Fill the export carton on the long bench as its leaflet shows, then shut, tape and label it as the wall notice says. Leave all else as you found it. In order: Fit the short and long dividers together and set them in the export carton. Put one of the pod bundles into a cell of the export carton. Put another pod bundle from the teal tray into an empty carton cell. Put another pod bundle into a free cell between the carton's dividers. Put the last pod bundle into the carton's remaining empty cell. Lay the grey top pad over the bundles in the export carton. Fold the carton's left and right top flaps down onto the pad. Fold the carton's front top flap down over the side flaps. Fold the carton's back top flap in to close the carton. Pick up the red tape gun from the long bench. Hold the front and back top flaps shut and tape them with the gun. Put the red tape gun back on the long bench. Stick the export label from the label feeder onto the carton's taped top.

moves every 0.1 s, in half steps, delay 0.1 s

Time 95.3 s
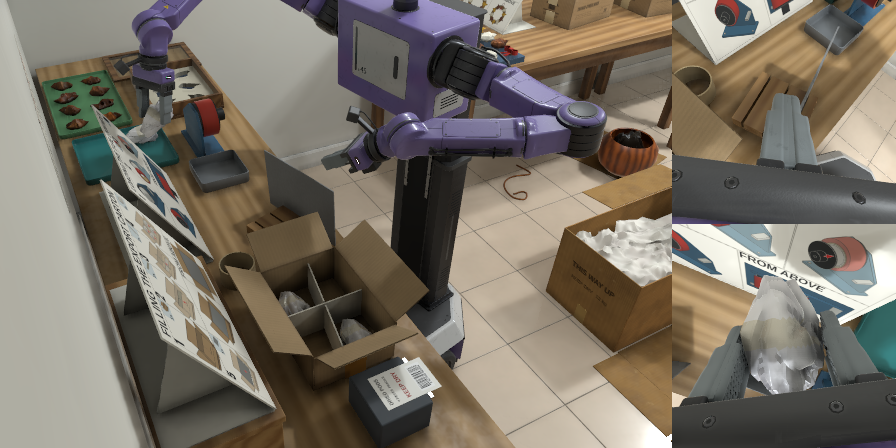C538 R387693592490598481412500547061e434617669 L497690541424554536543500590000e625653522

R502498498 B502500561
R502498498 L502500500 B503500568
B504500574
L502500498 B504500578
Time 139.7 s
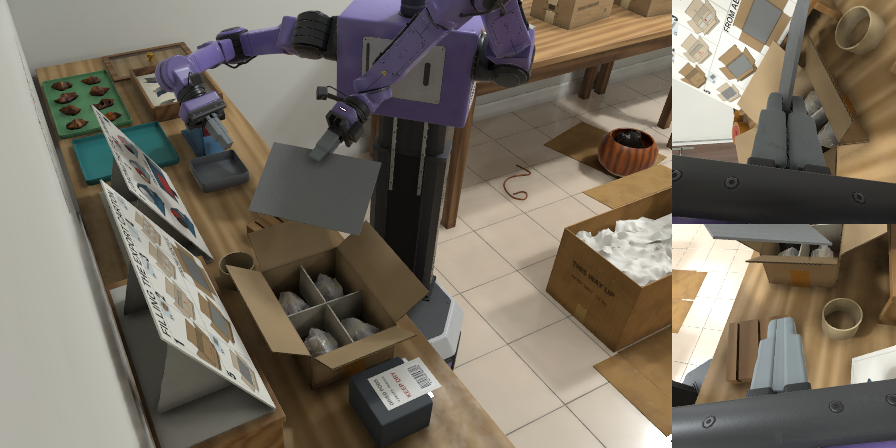C538 R441690556562554443433500426000e427675667 L492685536444547432515586548006e577596561

L502500500 B500500575
B500500580
L504500500 B500500583
R502500500 B500500585
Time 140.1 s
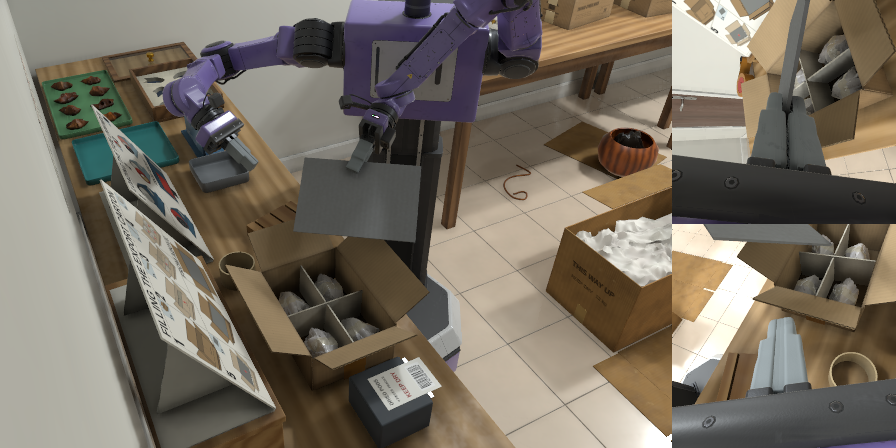C538 R461689533573554458451500413000e422675639 L515686525460547422504586550006e592596568

B500500585
R502500500500498500500 B500500584
B500500582
B500500578
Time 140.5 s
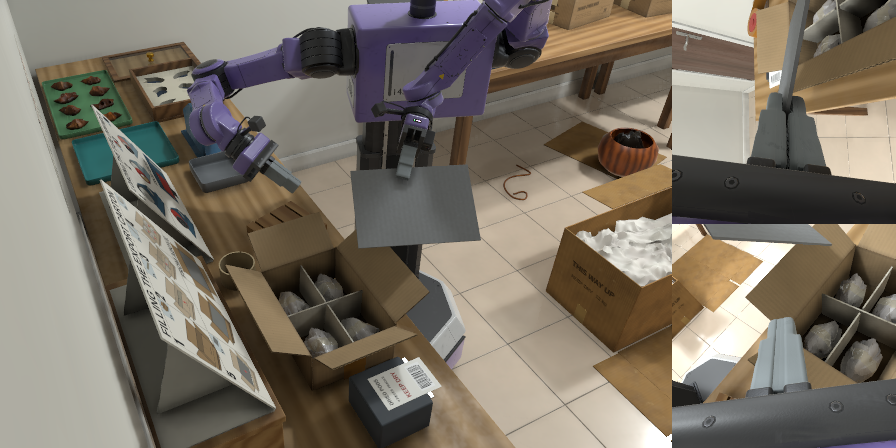C538 R487690515581554478473500404000e424675608 L541685520479547414492586550006e606596580

B500500572
R498500502 B500500565
B500500558
L498498500 B500500549
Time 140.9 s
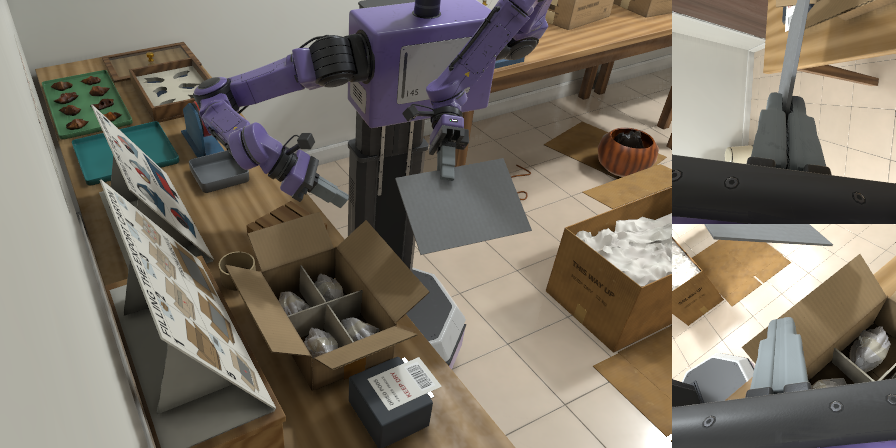C538 R510690505584554494492500400000e430675585 L562685521496547412483586547006e614596592

B500500539
R498500500500502500500 B500500528
L498500500 B500500516
R496498502 L496500500 B501500506
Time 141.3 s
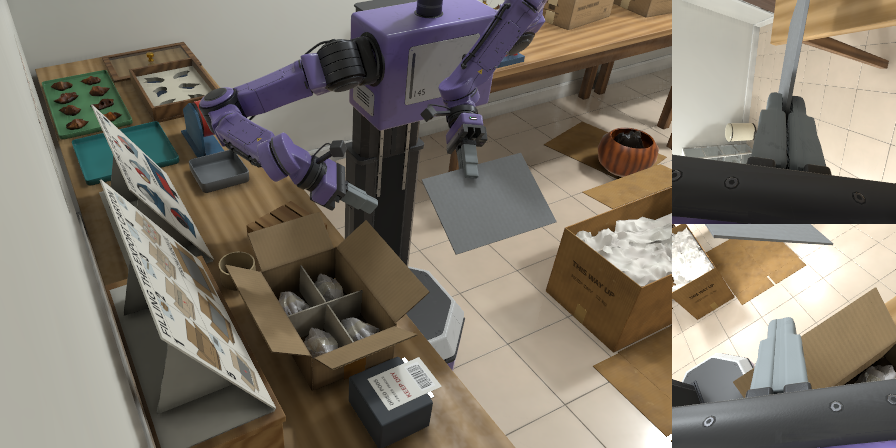C538 R521690502584554501501500400000e435675575 L572685522504547412479586546006e617596597

B505500501
B513500499
B522500499
B530500500
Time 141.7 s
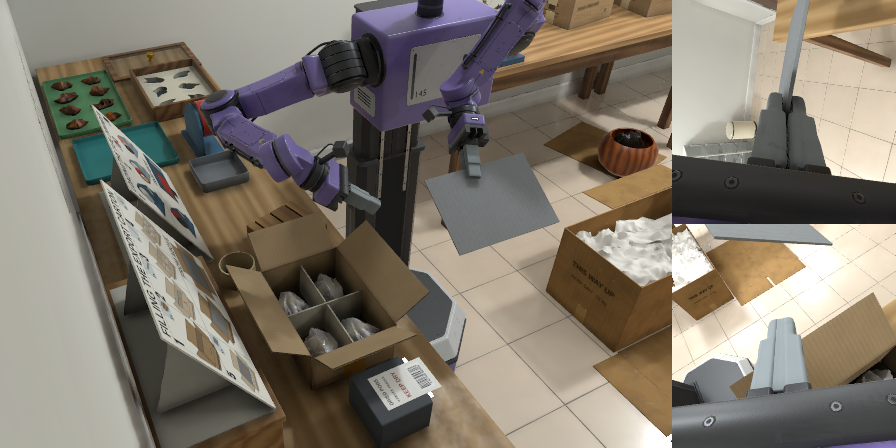C538 R522689499584554500500500400000e437675571 L573685519504547412479587545006e619596593

B538500500
R502502496 B545500500
B552500500
B558500500
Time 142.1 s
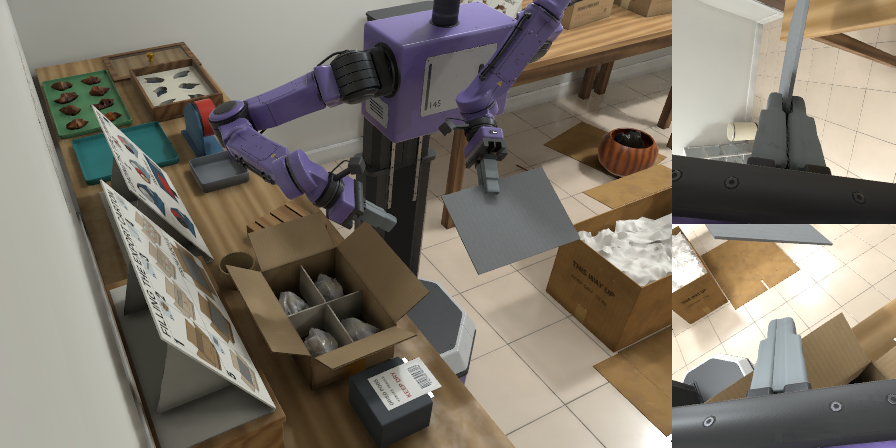C538 R530689483584554500500500400000e445675555 L581685503504547412479587545006e627596578

B563500500
B567500500
B571500500
B574500500
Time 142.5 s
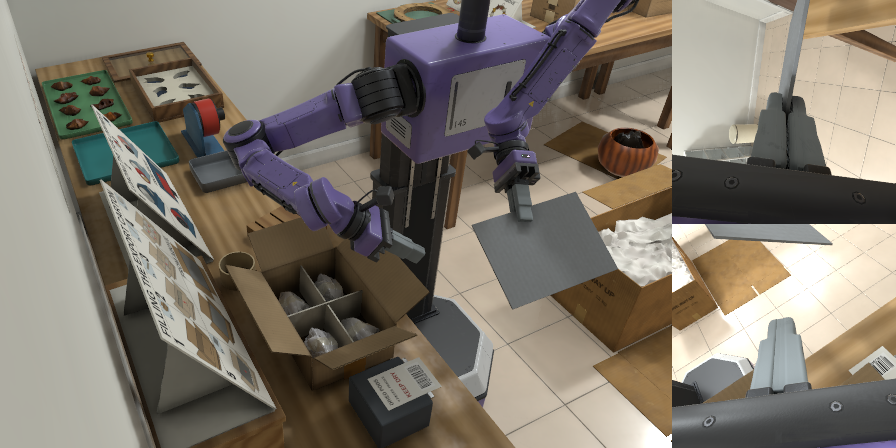C538 R542689459584554500500500400000e457675531 L594685479504547412479586546006e639596554

B576500500
B576500501
B576500501
B574500500
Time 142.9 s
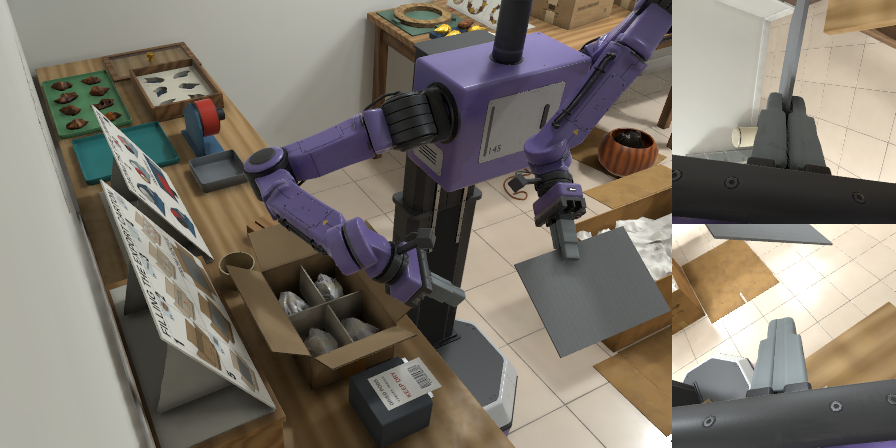C538 R557690431584554501501500400000e471675503 L608685451504547412479586546006e653596526

B572500500
B569500500
B565500500
B560500500
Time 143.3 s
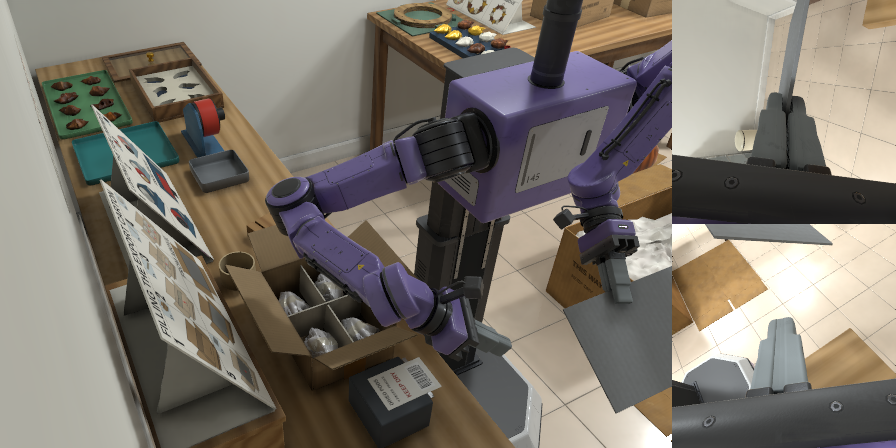C538 R570690406584554501501500400000e484675478 L621686425504548412479586546006e666596501

L500498504498500500500 B554500500
B548500500
B540500500
L498498504 B533500500
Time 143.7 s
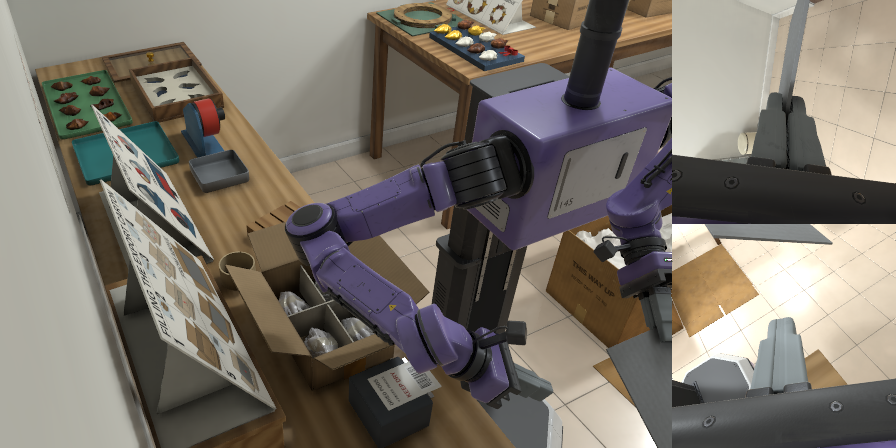C538 R580690386584554501501500400000e493675460 L631686406504547412479587545006e675596483

B525500500
B516500500
B507500500
B502500498
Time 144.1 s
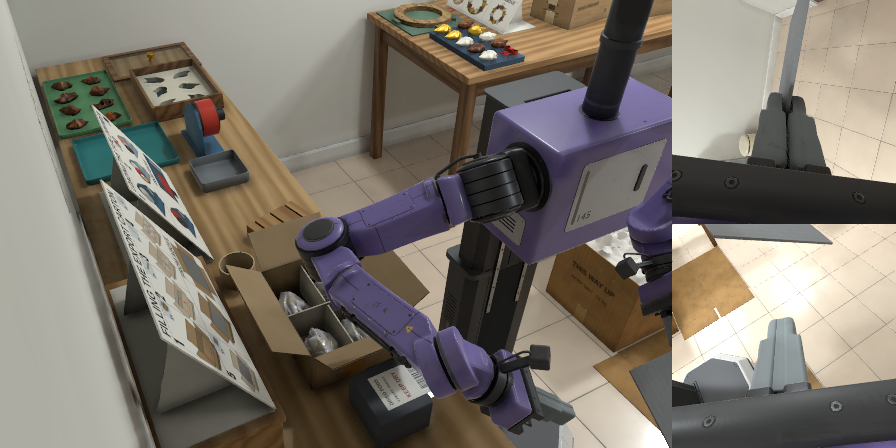C538 R582690381584554501501500400000e496675454 L633686400504547412479587545006e678596476

B500500492
B500500484
B500500476
B500500469
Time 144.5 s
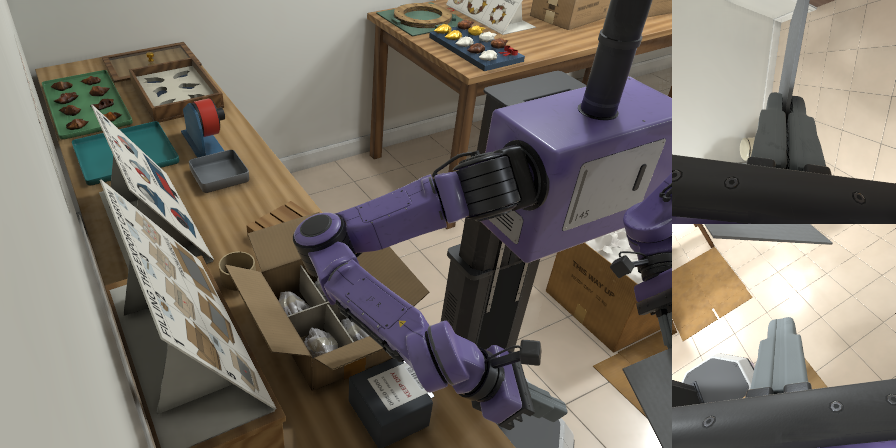C538 R577689382584554497497500400000e494675458 L629685400501547412480587546006e677596474

R498500500 B500500462
L498500502 B500500456
B500500450
L498500500 B500500444
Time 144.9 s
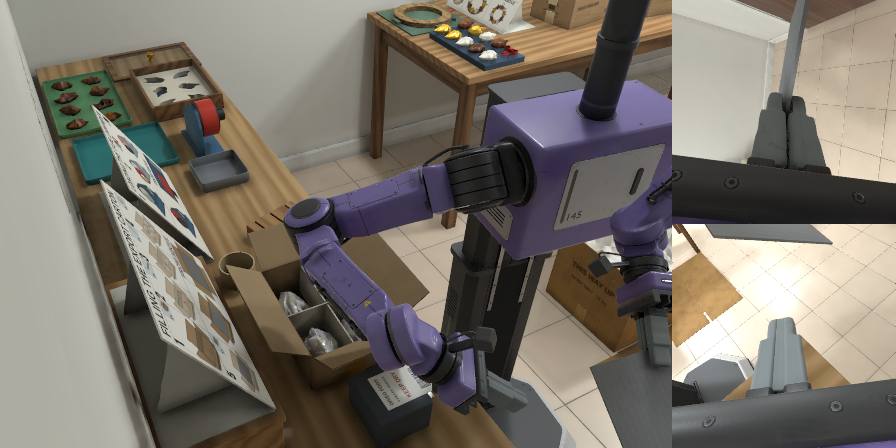C538 R562689387583554487485500401000e489675472 L616685399490547412486587548006e672596466

B500500438
B500500432
R498500502 B500500427
B500500423
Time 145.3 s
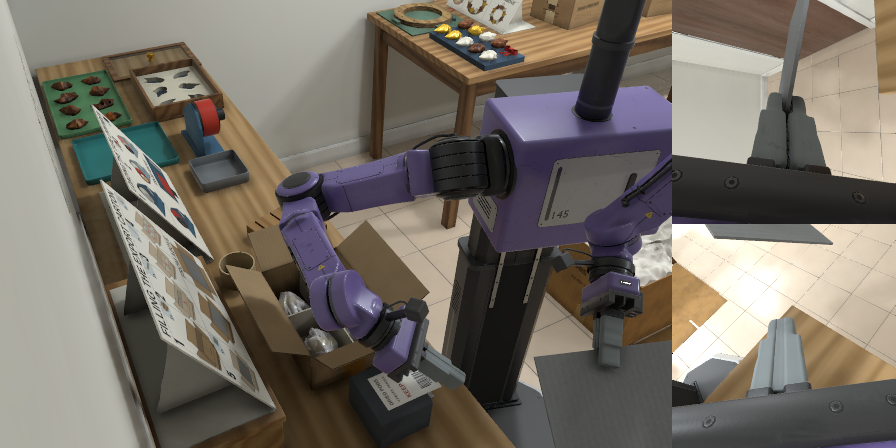C538 R540690399579554472467500406000e484675496 L595685400474547416495587550006e663596455

B500500420
B500500417
B500500414
B500500412
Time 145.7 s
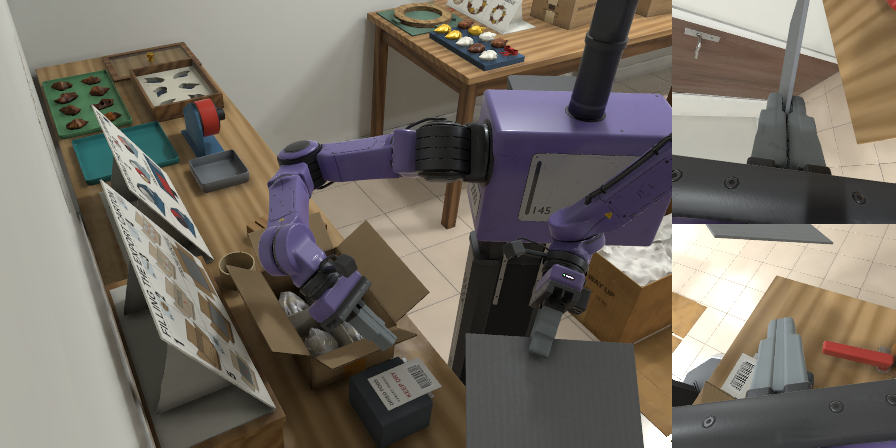C538 R513690421569554452443500418000e484675526 L566685408453547425508587549006e649596445

B500500410
L500498502 B500500410
B500500409
B500500410
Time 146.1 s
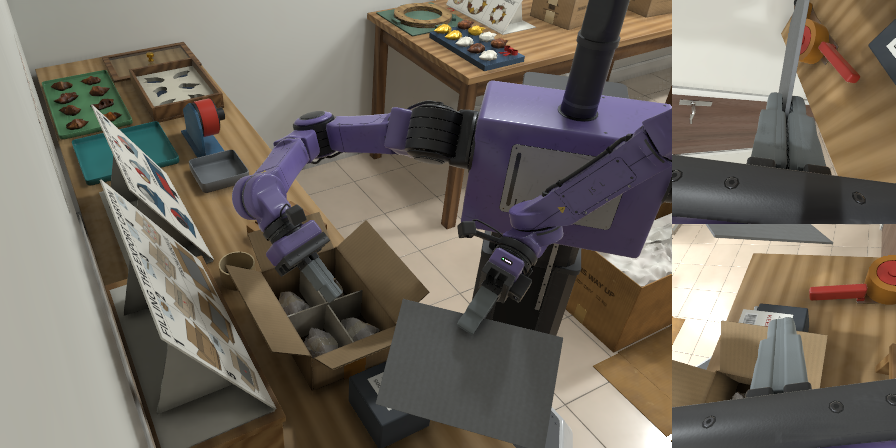C538 R496690445557554438426500432000e493675557 L545685421437547438519587546006e631596438

L500500500 B500500410
B500500412
B500500414
B500500418
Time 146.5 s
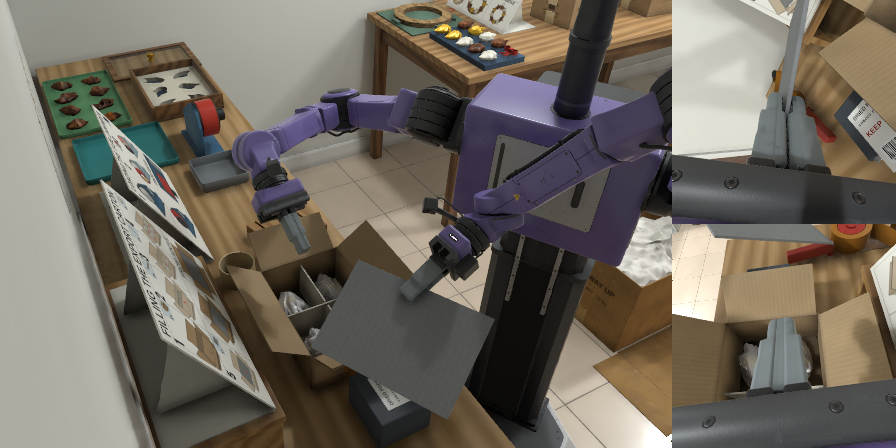C538 R483690480538554425411500455000e508675585 L523685443423547457531587539006e613596435

B500500421
B500500425
B500500429
B500500435
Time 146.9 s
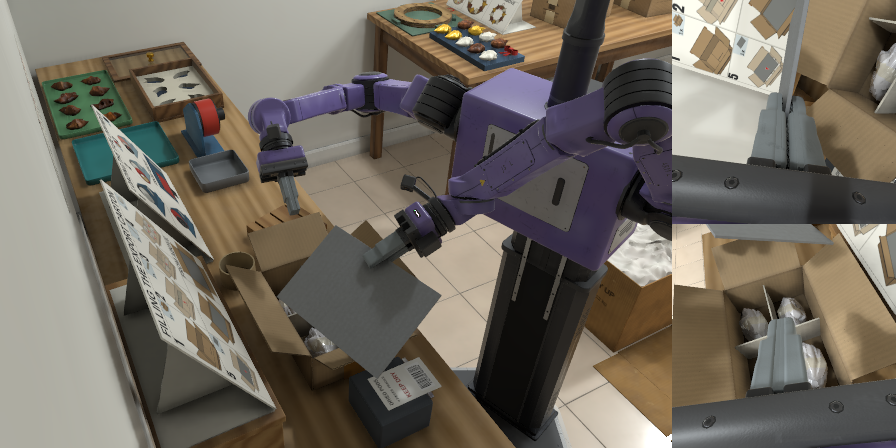C538 R479690507521554418403500475000e527675606 L511685463415547475538587532006e596596436

B500500440
L502500498 B500500446
B500500452
B500500458
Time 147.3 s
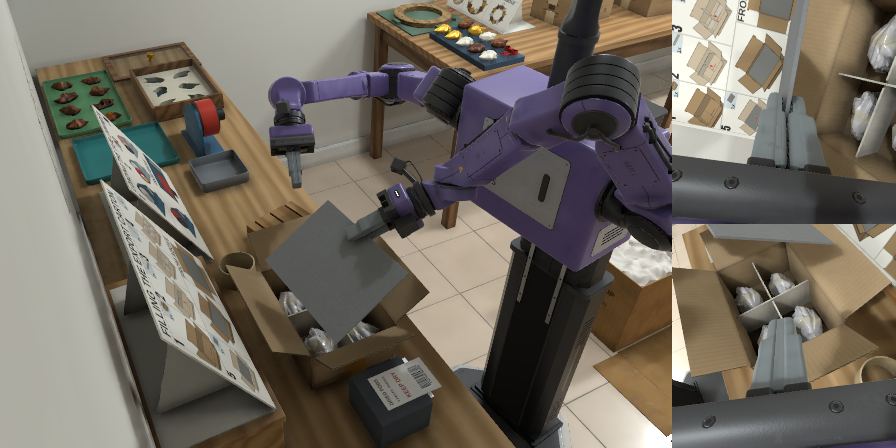C538 R480690525510554416401500488000e543675618 L505685476413547486542587526006e585596440

R500500498 B500500465
R500500496 B500500472
L500498498 B500500480
B500500487
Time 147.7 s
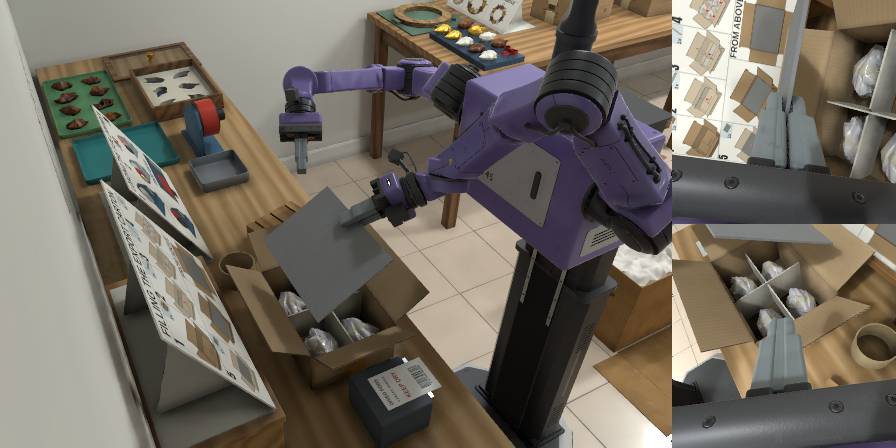C538 R482690536503554416400500497000e552675623 L503685485412547494544587522006e579596442

L500500496 B500500494
hold
L502500498
R500500498
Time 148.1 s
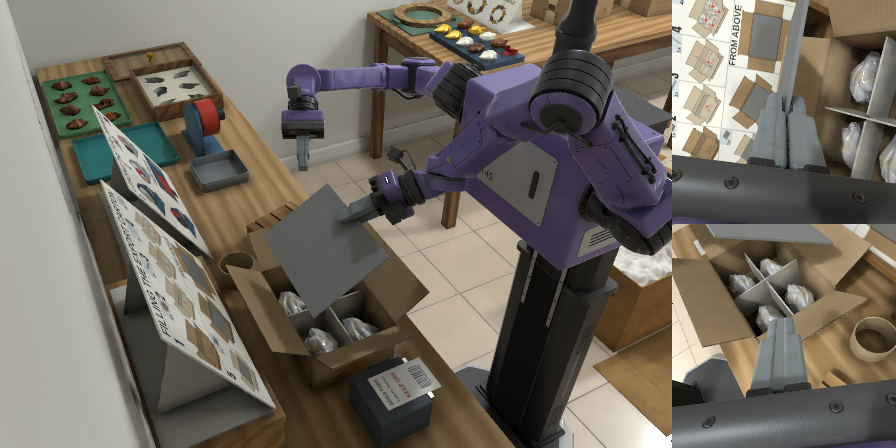C538 R482690537502554416400500498000e553675624 L503685486412547495545587522006e578596442

hold
hold
L500516502
L498534504
L496556506500498500500
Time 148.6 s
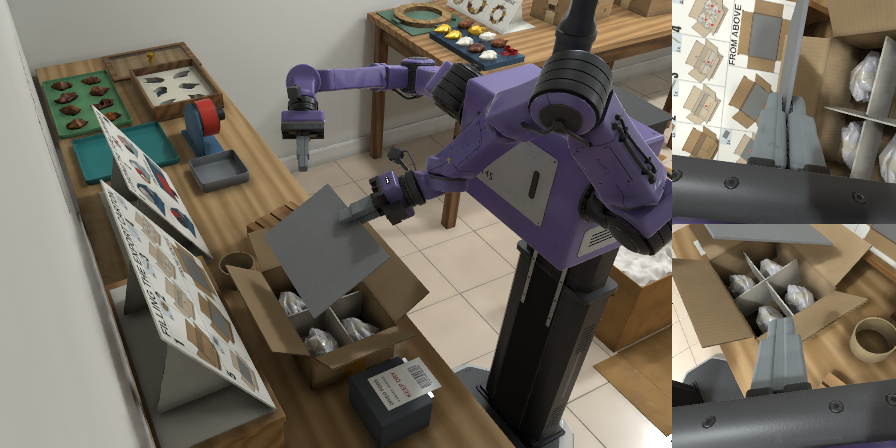C538 R482690537502554416400500498000e553675624 L503688487412547495545587522006e577597443

L496568506e452544524
L498574504e446554510
L500572502e446560496
L500564500e450562488
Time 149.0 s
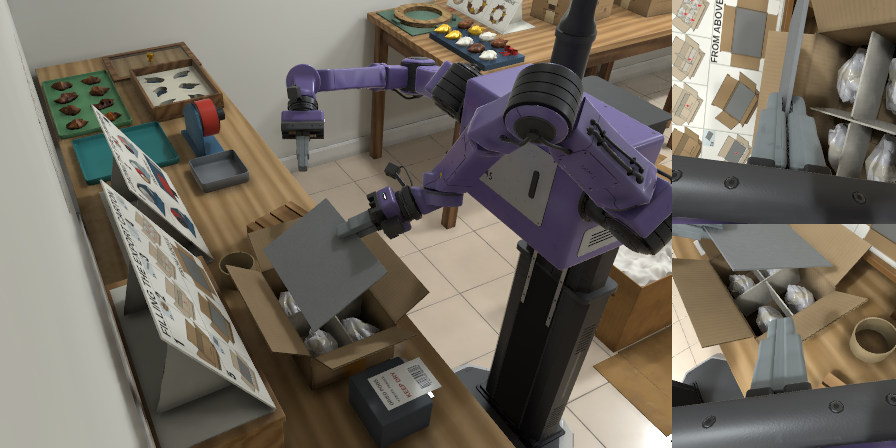C538 R482690537502554416400500498000e553675624 L502698487412547494544587522006e569604445

L502556500e458558484
L502538500e472540486
hold
hold
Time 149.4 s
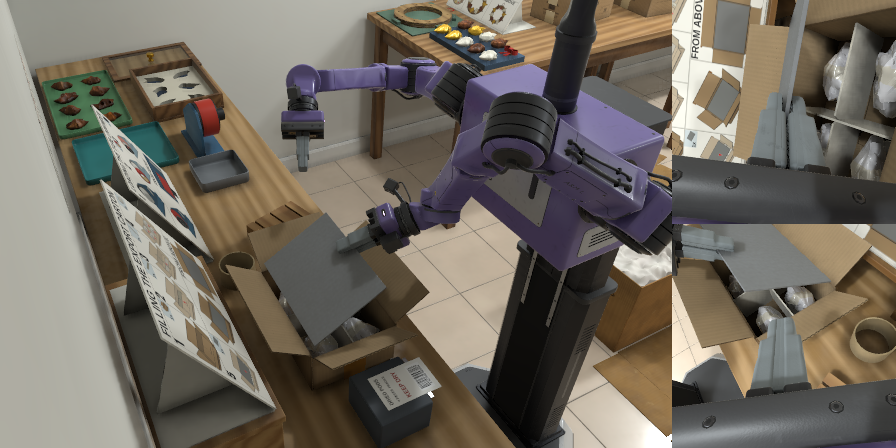C538 R482690537502554416400500498000e553675624 L502706487412547494544587522006e564612443

hold
hold
hold
L498514498e488518492
L496526496e480534486
